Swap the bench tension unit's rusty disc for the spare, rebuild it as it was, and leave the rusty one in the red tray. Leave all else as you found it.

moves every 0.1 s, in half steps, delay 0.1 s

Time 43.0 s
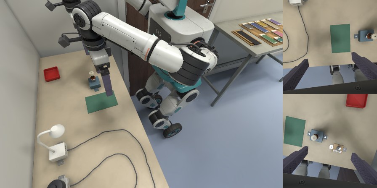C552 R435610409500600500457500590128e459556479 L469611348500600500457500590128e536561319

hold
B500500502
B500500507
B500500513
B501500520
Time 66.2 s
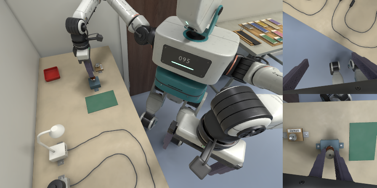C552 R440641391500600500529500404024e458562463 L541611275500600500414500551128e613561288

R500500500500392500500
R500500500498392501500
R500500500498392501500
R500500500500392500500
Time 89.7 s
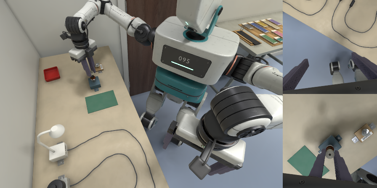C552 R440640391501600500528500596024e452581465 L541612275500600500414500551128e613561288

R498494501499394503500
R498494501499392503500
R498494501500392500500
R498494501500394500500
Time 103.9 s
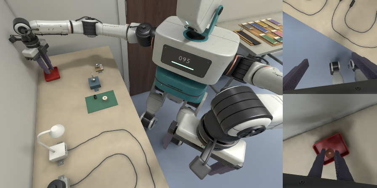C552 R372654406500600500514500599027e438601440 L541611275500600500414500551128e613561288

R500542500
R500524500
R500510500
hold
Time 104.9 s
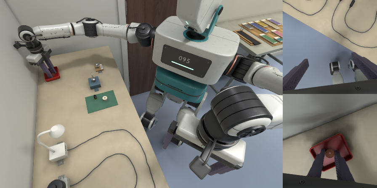C552 R372661406500600500515500599038e438602441 L541611275500600500414500551128e613561288

hold
R500492500500500500504
R500476500
R511454503
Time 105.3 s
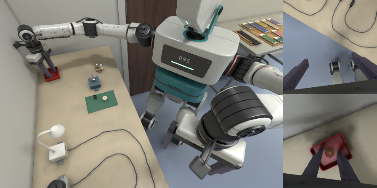C552 R372658407500600500515500599042e438602441 L541611275500600500414500551128e613561288

R534436510
R558444519
R583472525500500500500
R599492529
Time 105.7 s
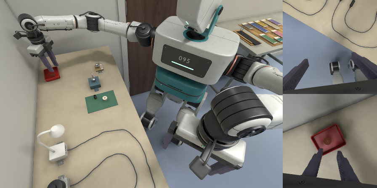C552 R384648410499600500515500599042e443595455 L541611275500600500414500551128e613561288

R605498530e565444592
R605500530e564454576
R604502528
R604500528
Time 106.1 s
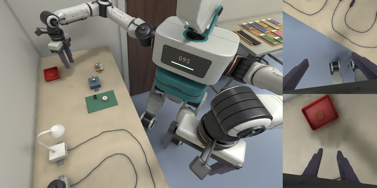C552 R406647417499600500514500599042e458584472 L541612275500600500414500551128e613561288

R604500528
R604500528
R604500528
R588512526e566494535
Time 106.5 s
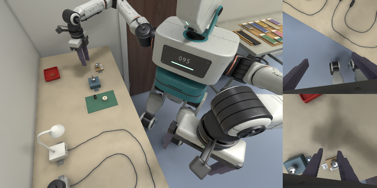C552 R429647423499600500515500599042e475577484 L541611275500600500414500551128e613561288

R561530517
R533532508
R513516502
hold
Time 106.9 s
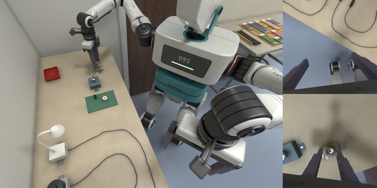C552 R438652426500600500515500599042e481577487 L541611275500600500414500551128e613561288

hold
hold
R500510500
R499520503
R501522502
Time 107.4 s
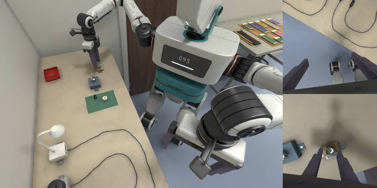C552 R438654426500600500515500599042e481577487 L541611275500600500414500551128e613561288

R500518500
R500512500
hold
hold
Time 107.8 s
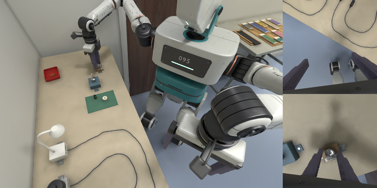C552 R438657426500600500515500599042e480577487 L541611275500600500414500551128e613561288

R500500500500500500460
R500500500500500500460
R500500500500500500460
R500498500500500500460
hold
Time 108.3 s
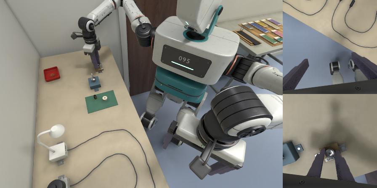C552 R438657426500600500515500599027e481577487 L541611275500600500414500551128e613561288

R500500500
hold
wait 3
R500486500
R500470500
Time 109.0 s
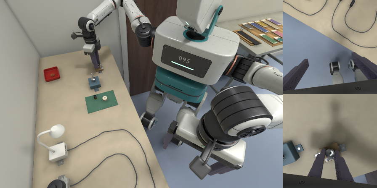C552 R438657426500600500515500599027e481577487 L541611275500600500414500551128e613561288

R500452496
R500438488
R500428469
R503428447
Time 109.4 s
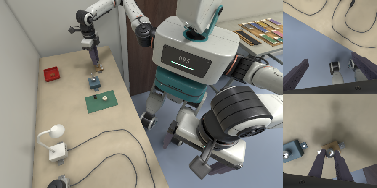C552 R438645424500600500515500599027e479576486 L541611275500600500414500551128e613561288

R504448422
R505472408e410522447
R505488401e404530434
R504498402e408538425
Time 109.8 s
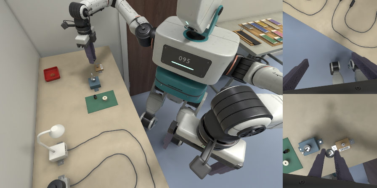C552 R439635406500600500514500599027e461580474 L541611275500600500414500551128e613561288

R505510420e427544434
R502516442
R501510471
hold
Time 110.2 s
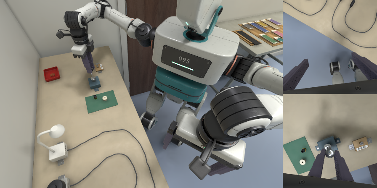C552 R440636392500600500515500599027e450587464 L541612275500600500414500551128e613561288

R500500500
hold
R500502500
R500504500
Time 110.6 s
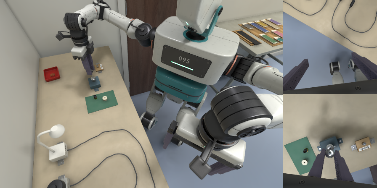C552 R440637390500600500515500599027e449587463 L541611275500600500414500551128e613561288

R500508500
R501512502
R500516500
R500522500
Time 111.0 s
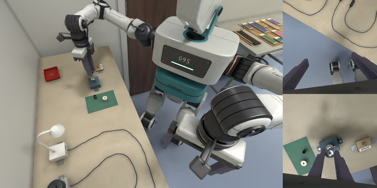C552 R440639391500600500515500599027e450587464 L541611275500600500414500551128e613561288

R500528500
R500530500
R500530500
R500526500
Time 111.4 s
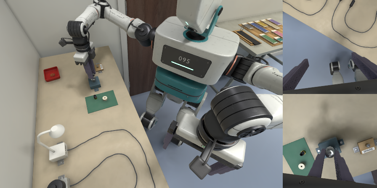C552 R440646391500600500515500599027e451585465 L541611275500600500414500551128e613561288

R500520500
R500510500
hold
R500500500
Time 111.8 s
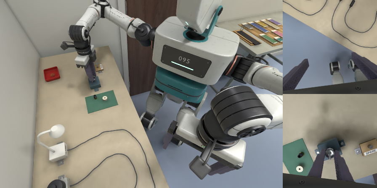C552 R440649391500600500514500599027e451585465 L541611275500600500414500551128e613561288

hold
R500500500500500500513
hold
hold
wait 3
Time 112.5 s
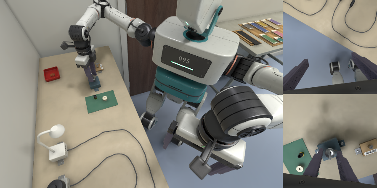C552 R440649391500600500514500599040e451585465 L541611275500600500414500551128e613561288

R500494500500500500496
R500470500
R501444495
R507440470
R511452442
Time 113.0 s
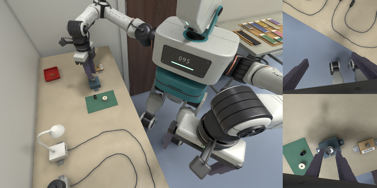C552 R440640389500600500515501599036e447589461 L541611275500600500414500551128e613561288

R516478427e438584390
R516500422e455556399
R515522425e473528416
R515550432e485524444
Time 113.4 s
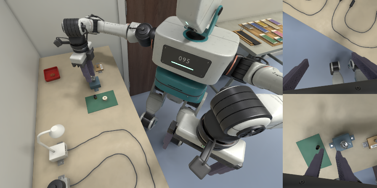C552 R444637373500600500515500599036e437602439 L541612275500600500414500551128e613561288

R512570451
R506570475
R502550492
R501522497
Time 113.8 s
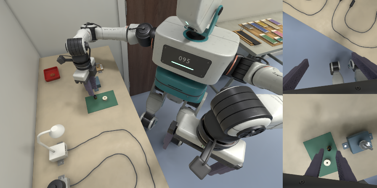C552 R446651365500600500514500599036e437606436 L541612275500600500414500551128e613561288

hold
R500500500
hold
R500510500
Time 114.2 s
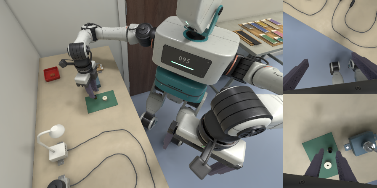C552 R446652364500600500514500599036e437606436 L541611275500600500414500551128e613561288

R500532500
R501542502
R500532500
R500518500
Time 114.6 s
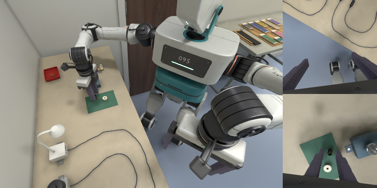C552 R446659365500600500514500599036e437607438 L541611275500600500414500551128e613561288

R500508500
R500502500
hold
R500500500500500500464
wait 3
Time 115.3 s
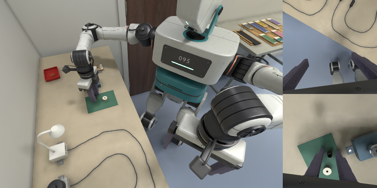C552 R446660365500600500514500599036e438607438 L541611275500600500414500551128e613561288

hold
hold
hold
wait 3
R500492500
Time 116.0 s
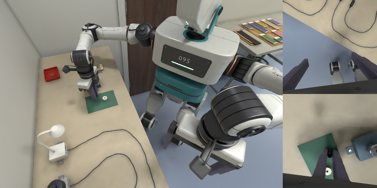C552 R446660365500600500514500599015e438607438 L541611275500600500414500551128e613561288

R500480500
R500460500
R498440501
R498422508
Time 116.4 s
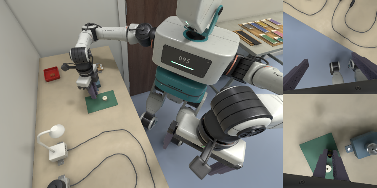C552 R446654365500600500514500599015e437606436 L541611275500600500414500551128e613561288

R497412518e495472496
R491424543e504462526
R485444568
R482470586
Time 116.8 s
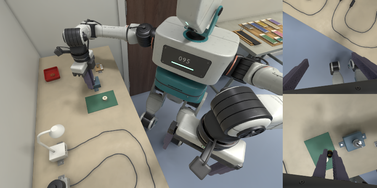C552 R444636371500600499514501599015e438599442 L541611275500600500414500551128e613561288

R481490589
R484506573
R489514551
R493512527
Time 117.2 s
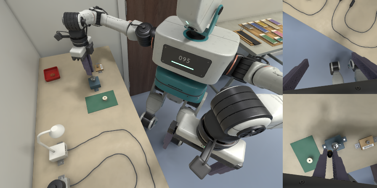C552 R440635389500600499515501599015e447591461 L541611275500600500414500551128e613561288

hold
hold
hold
R500502500
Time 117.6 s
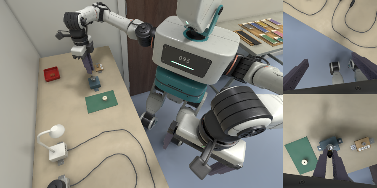C552 R440636391500600500514500599015e448590462 L541612275500600500414500551128e613561288

R500506500
R500512500
R502518499
R502534499
